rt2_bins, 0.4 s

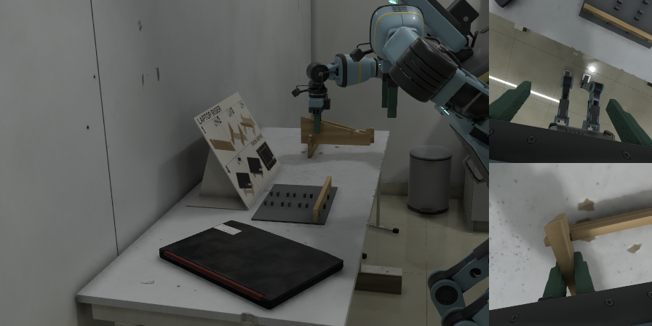R 509 -513 101, 0 0 -100, -15 -99 0, 11. L 337 141 311, 0 0 -100, 0 -100 0, 110. Base. Camera 517 1606 609, 12 -95 -28, -99 -11 -4

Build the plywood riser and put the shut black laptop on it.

0 128 128 116 128 128 127 254 128 128 128 128 128 128 0 128 128 128
